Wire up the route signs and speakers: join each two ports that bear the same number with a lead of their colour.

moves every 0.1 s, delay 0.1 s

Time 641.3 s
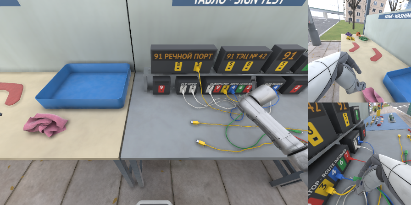C546 R638635389481575563598521505001t518537622i519560623m507549567r489547560e630607268 L340596328500576565600500500015t515472634i516427636m507453580r489457571e365610224 E500546

R525508520499509500500t501521491e488496527
R512513522t501522491e485498527
R504515524500502499500t501522491e483499526
R500515522t501521491
R499512518t501521491
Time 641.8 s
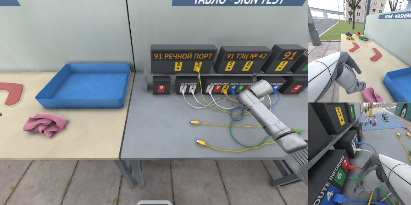C546 R649641401488576564598521493001t518537622i519560623m507549567r489547560e624605281 L340596328500576565600500500015t515472634i516427636m507453580r489457571e365610224 E500546

R498507510t501521491
Rt501521491
Rt500519492i504482489
R500499499t500514495i503487493
R500499500t499509497i502491496
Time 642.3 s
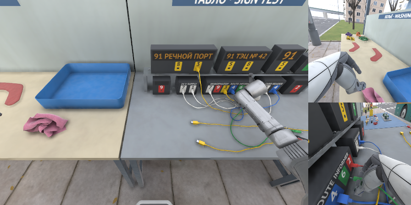C546 R648643405488576564598520493001t517537622i519560623m507549567r489547560e621605286 L340596328500576565600500500015t515472634i516427636m507453580r489457571e365611224 E500546

R499499504499498500500t499509497
R499498507499497500500t499509496
R499497507499498501500t499509497
R500498505t499510497
R500499504t499510497i501491495
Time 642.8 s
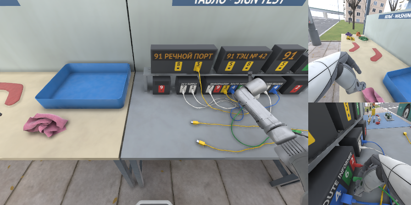C546 R648643408486577562598521496002t517536622i520560623m507549567r489547560e620603288 L340596328500576564600500500015t515472634i516427636m507453580r489457571e365611223 E500546

R500499504t499510497
Rt499510497
Rt499511496i501490494
Rt499513495i502487493
R500500500t500516494i503485492
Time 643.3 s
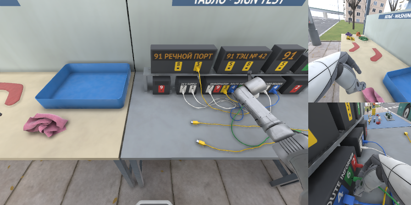C546 R648643409486577563598521496002t517536622i519560623m507549567r489547560e619603290 L340596328500576565600500500015t515472634i516427636m507453580r489457571e365611224 E500546

R500500501t500521491i504481488m500500501r500500501
R499499505t502530486i506474481
R498499510t502532484i506472479
R498500512t502532484
R498498513t502532484
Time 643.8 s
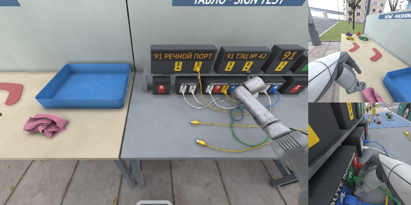C546 R648643411486577562598521496001t518537622i519559622m507549568r489547561e617602293 L340596328500576565600500500015t515472634i516427636m507453580r489457571e365611224 E500546

R498499510t502532484
Rt504532484
Rt504532484
Rt504532484
Rt504532484
Rt504532484
Rt503525489i505478486 L501500501500501500500
R499499504t501509497i502492496 L506500502500505500500
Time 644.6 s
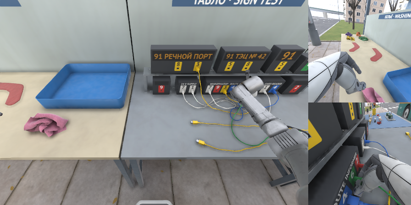C545 R648643413486577562598521496001t518537621i519559622m507549568r489547561e616601295 L340596329500576565600500500015t515472634i516427636m507453580r489457571e365611225 E500546

R500498499t500499500i500500501 L512501504500511500500
R501492493i500501500 L520501507500519500500
R503484486t500499500 L526501508500526500500
R503476474t500499500i500500499e522498476 L530501509500531500500e496490485
R503471463t500498500i500503500m500499502r500499502e528498467 L532501509501533500500e492487487
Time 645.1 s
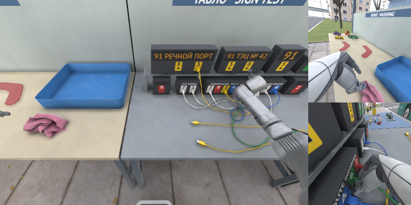C546 R649640409486577562598521496002t517536621i519561623m507549568r489547561e619602290 L349597331517577562596500474015t515472634i516427636m507453580r489457571e365610219 E500546

R503470453500498500500t499494501i499508501m500499506r500498505e531499458 L534501511501534500500
R501470447500496499500t498492501i498510501m500500506r500499506e531498451 L534502513500534499500
R498470444501493497500m500500507r500499506e531494445 L534502514500534499500
R494471442501490496500t499497500i499505500m500499506r500499505e530490441 L535502514500534499500
R493471442501488496500t500501500i500502500m500499505r500498504e528485440 L535502514501533500500
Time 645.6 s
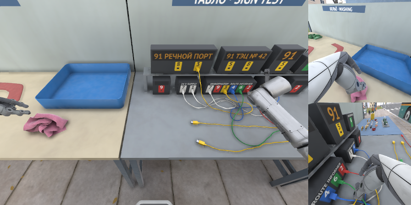C546 R649625386485576563598518501015t516528622i518571624m507548575r489545567e635601267 L368598338549577541564500423015t515472634i516427636m507453580r489457571e359601217 E500546

R493471442501488496500t500501500e525480439 L534502514501533500500e488484529
R492471442502488495500e521477438 L533502514500532500500e490487534
R492471442502488495500 L530501513500528499500
R492471442501487495500 L523500509500521499500
R492471443501487495500 L515499506500514500500
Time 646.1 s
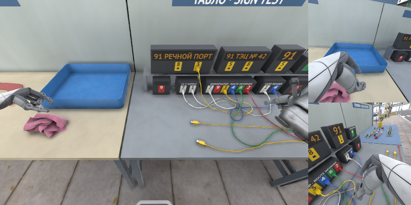C546 R644610356480576562597509521015t516529622i518573624m507547580r489543571e647591234 L386600344564577508512500401015t515472634i516427636m507453580r489457571e353593231 E500546

R492473446501489496500 L508499502500508500500
R493476451501490496500e496485447
R495482463501492497500e495488459
R497488476501495498500
R499493488500497499500
